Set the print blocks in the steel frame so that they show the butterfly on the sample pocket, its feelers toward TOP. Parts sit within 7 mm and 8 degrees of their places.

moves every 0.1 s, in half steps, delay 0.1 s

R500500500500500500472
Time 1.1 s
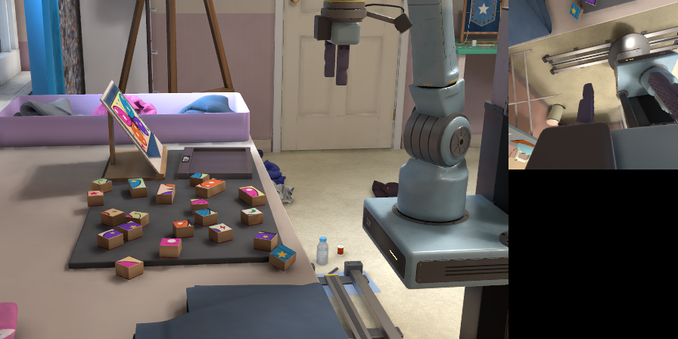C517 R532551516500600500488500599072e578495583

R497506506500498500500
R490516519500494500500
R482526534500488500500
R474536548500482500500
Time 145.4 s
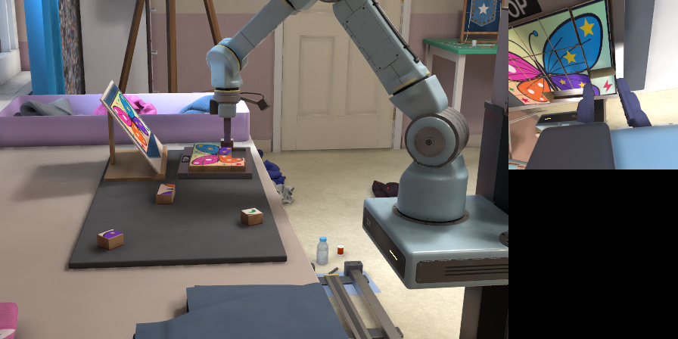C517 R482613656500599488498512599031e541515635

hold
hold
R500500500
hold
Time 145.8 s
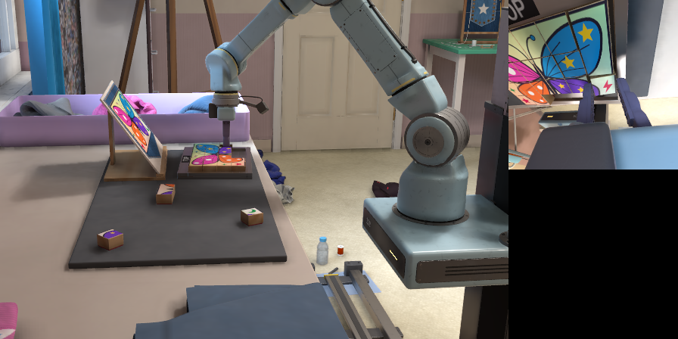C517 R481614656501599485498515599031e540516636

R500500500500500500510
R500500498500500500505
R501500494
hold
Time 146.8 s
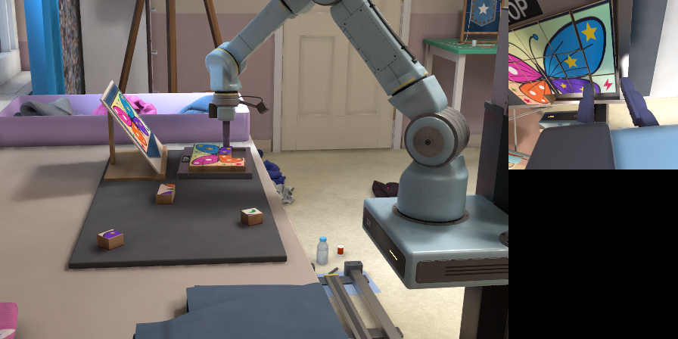C517 R481614655501599485498515599036e540515636

R500470496500502500508
R491464479502512500500
R481466458502524500500
R467472429504540500500
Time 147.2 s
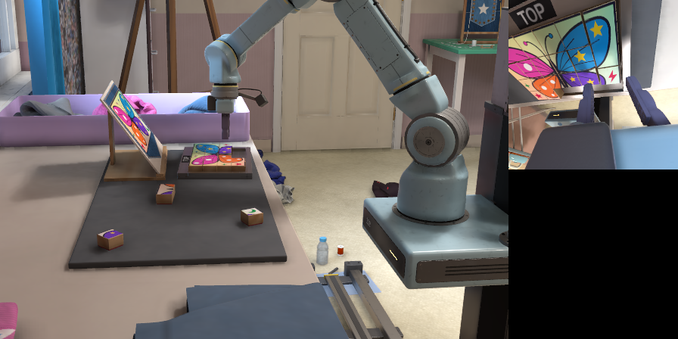C517 R479607651499599486506514599044e542512631

R460482408506552499500
R455492393506560499500
R452494387506566497500
R450500385506566497500e473506427
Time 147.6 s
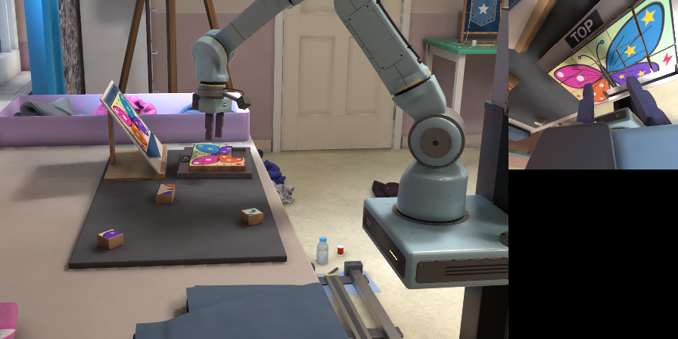C517 R470605629496600491548510587044e539511615

R449504383504566498500e471514425
R452508385503568496500
R452512385503568496500
R451514383503566496500
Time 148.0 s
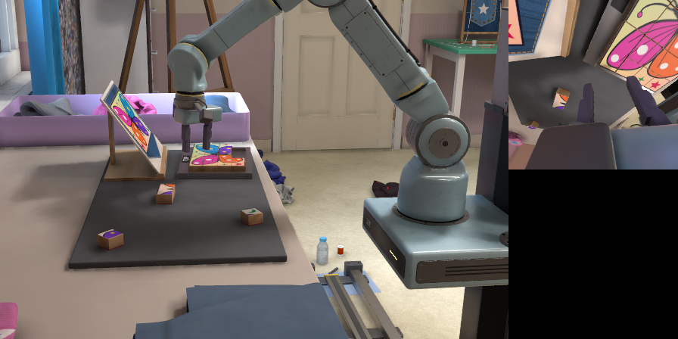C517 R459606604496600497584505554044e532515598

R454516385503566494500
R457518398501560494500
R465520416500550496500
R477520442500534498500
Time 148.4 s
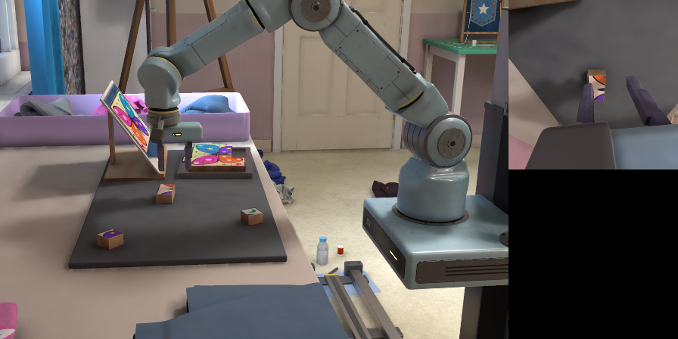C517 R450610582499600500599501513044e524525581

R486522465500520498500
R492514487500508500500
R498508496
hold
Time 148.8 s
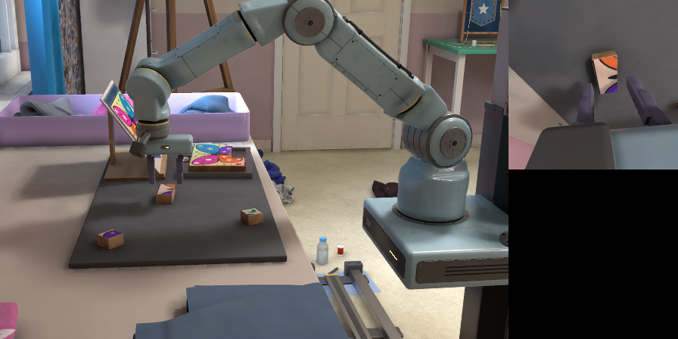C517 R448613577500600500600500504044e522528578

hold
hold
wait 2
R502514502500502500500
R504528501500504500500
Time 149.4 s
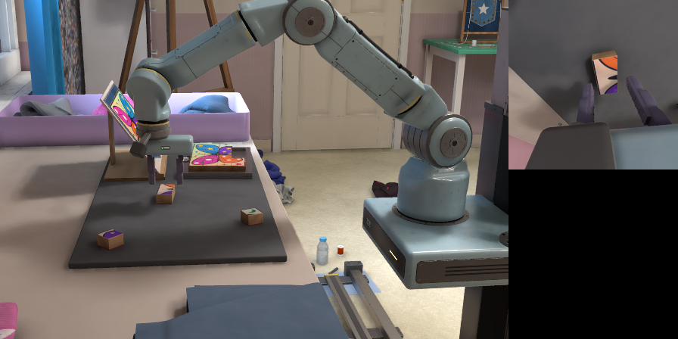C517 R448613578500600500600500504044e522529578

R504522500500504500500
R504510500500502500485
hold
R502500502
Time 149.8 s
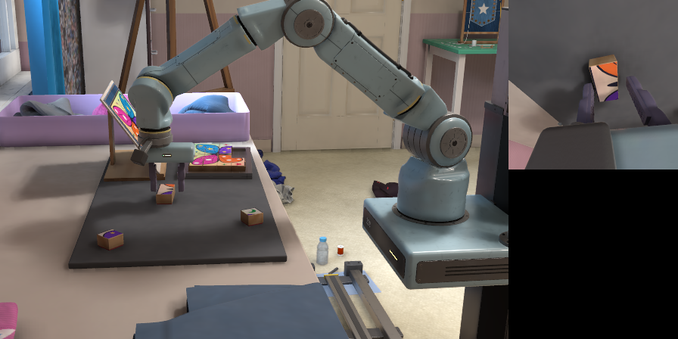C517 R449617578500600500600500502037e521529577

hold
R500500500500500500495
hold
R500500500
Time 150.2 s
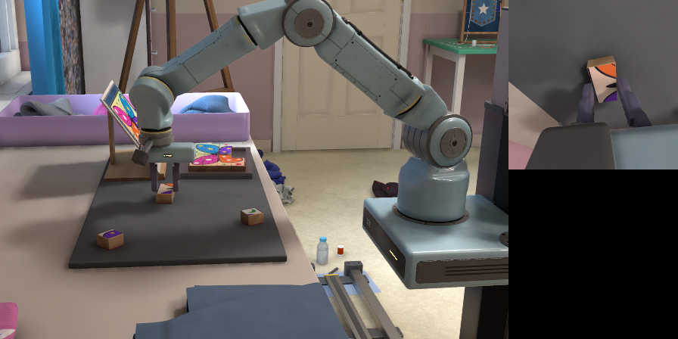C517 R449617578500600500600500502031e522529577

R500496500
R500476500
R502456502500498500500
R509448511500484500500
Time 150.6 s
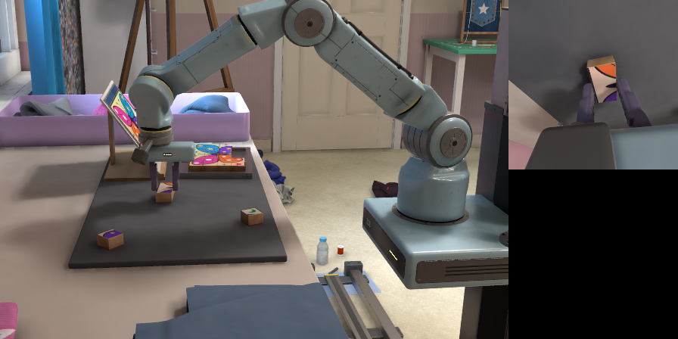C517 R449614578500600500600500502031e523527578

R517456522500466500500
R525468539500446500500
R534480550500428500500
R541488557500418500500
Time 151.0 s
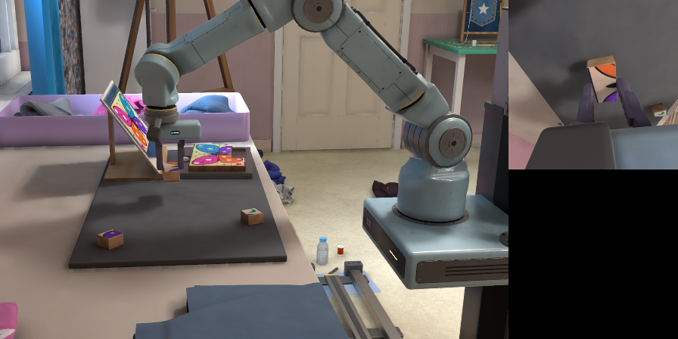C517 R453605584500600500595500532031e528520586

R544490559500412500500
R544492561500412498500
R544494563502410498500
R544496563502408500500
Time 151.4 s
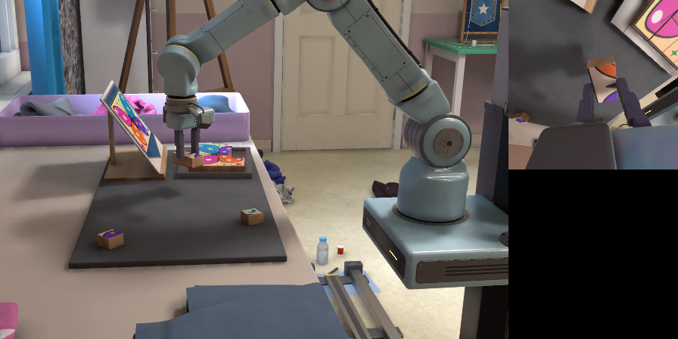C517 R463604597500600499556500583031e535513598

R544498561500408500500
R544500561500410500500
R544500561500410500500
R544502563500410500500
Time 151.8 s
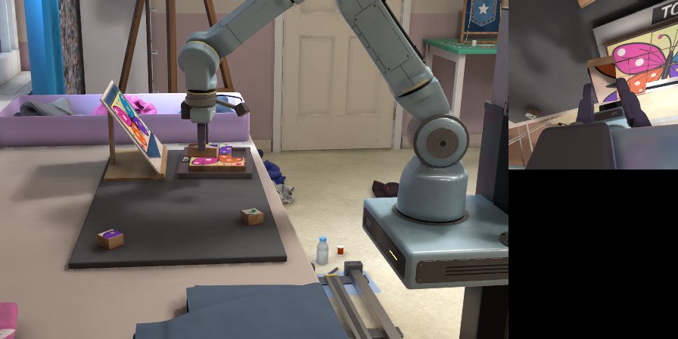C517 R473603610500600500490500599031e542508609

R544504563500410500500
R546504563500408500500
R544506561500410500500
R544508561500410500500
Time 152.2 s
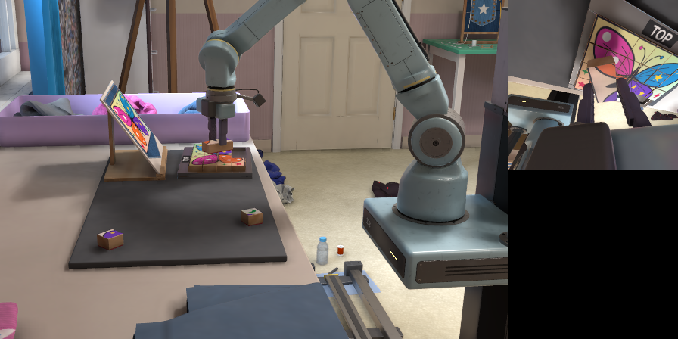C517 R482604624500600500430500571031e548505619

R544508561500412500500
R539508556500422500500
R532510546500434500500
R522512532500452500500
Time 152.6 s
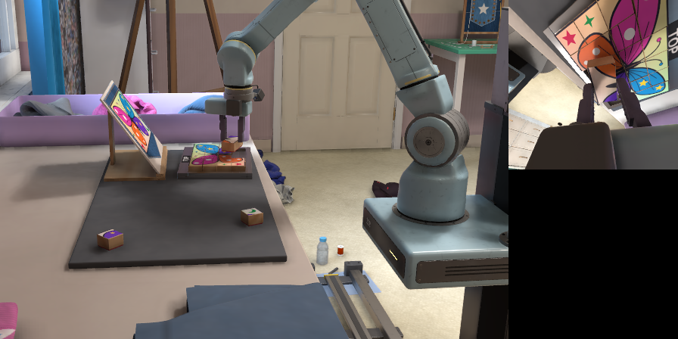C517 R491606636500600500402500518031e554504627

R514514518500472500500
R505512507502488500500
R500506502
R500502500500498500500
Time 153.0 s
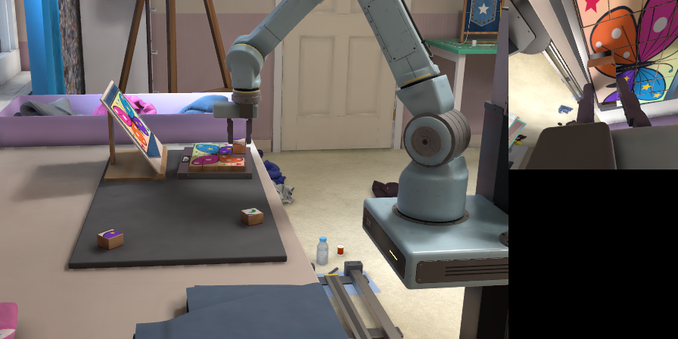C517 R494609640500600501400500499031e554505629

hold
hold
hold
hold
R500512502499500506500
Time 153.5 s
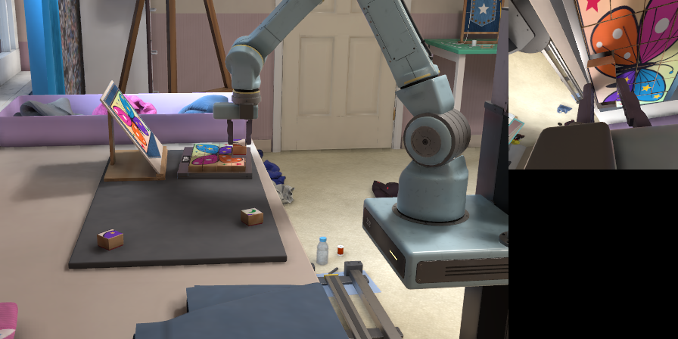C517 R494609640500600500400500498031e554505629

R500522502499500512500
R502524500500500518500
R500522496499500522500
R500518498500500518500
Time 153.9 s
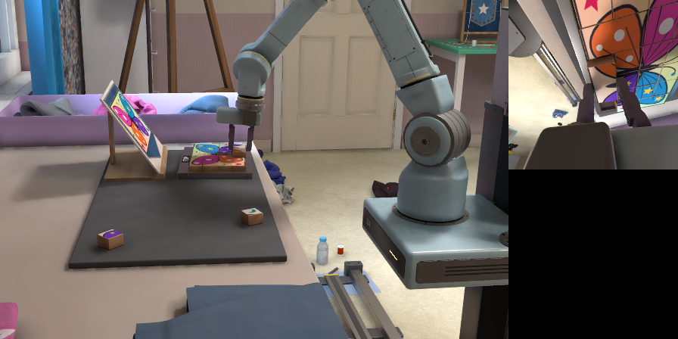C517 R494614640488599500401488498031e556505631

R500516498499500510500
R500510498
R502504500
hold
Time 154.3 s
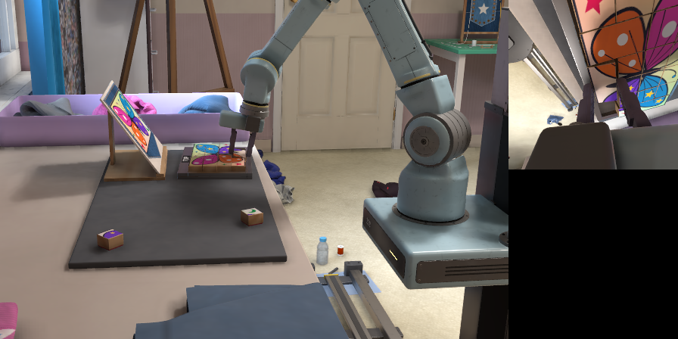C517 R494616640484599499401484498031e556505632

hold
R500500500500500500510
R502500500500500500506
hold
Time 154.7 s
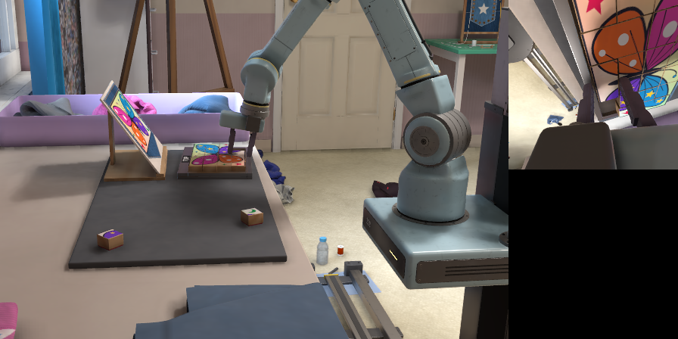C517 R494616640484599499401484498037e556505632

hold
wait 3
R500486500
R500470498500500500507
R491464479500496500500
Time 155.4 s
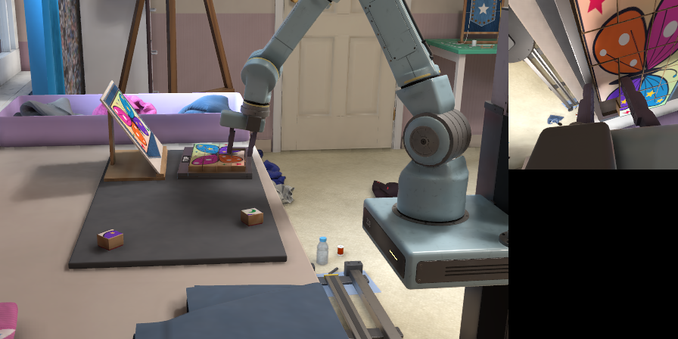C517 R494614640484599499401484498037e558504631

R478466456500490498500
R465474428502484498500
R456482407501480496500
R450490389500478496500
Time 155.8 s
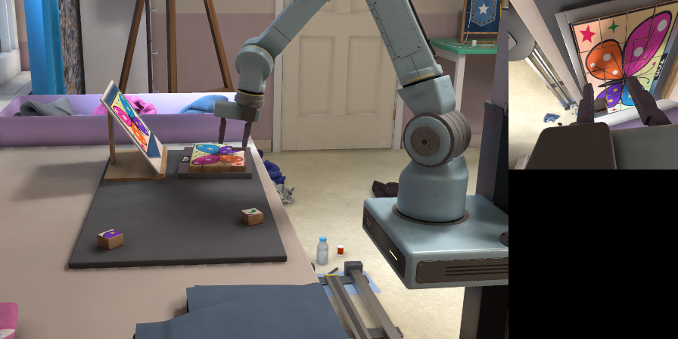C517 R489607628485599499402485489044e556503625

R447494384500476496500
R447496384501476496500
R445496380501476496500
R447498382501476496500
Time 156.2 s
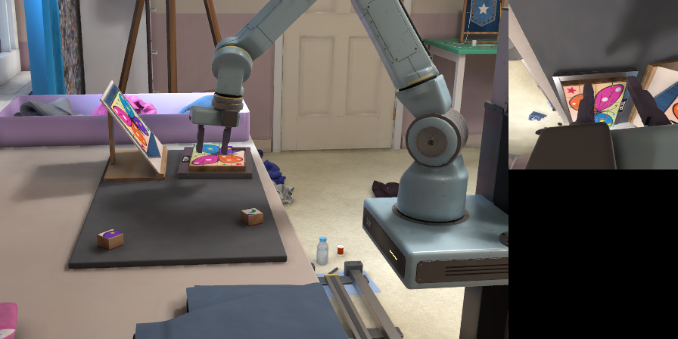C517 R477606603489599497405489472044e545507617

R447500382501476496500
R447504382501476496500
R447504384501476496500
R448506386501476496500
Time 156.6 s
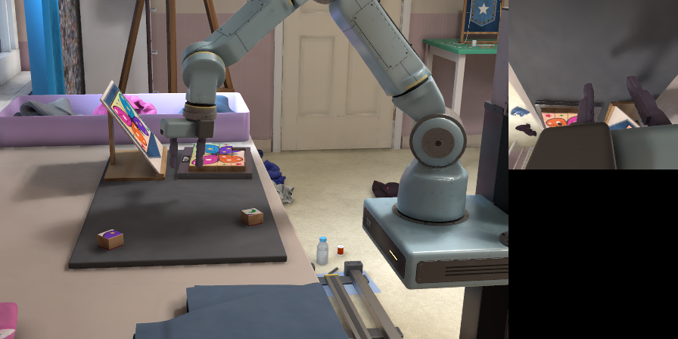C517 R466606577493600497411492455044e531515606

R445508384501476496500
R448508386502476498500
R447510384504476498500
R450510389504476498500
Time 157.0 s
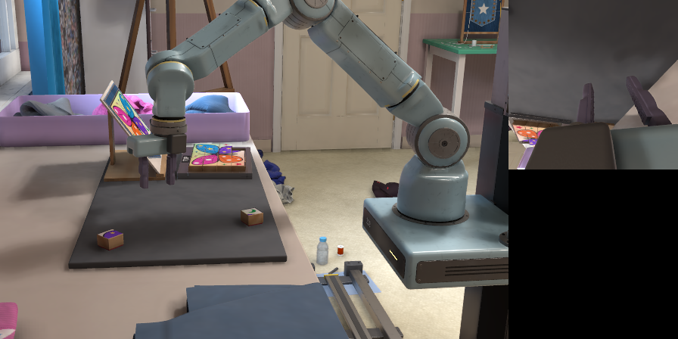C517 R454607552497600497421496439044e518529591

R451512395502478498500
R456510409502482498500
R462510420502484498500
R470510435502486500500
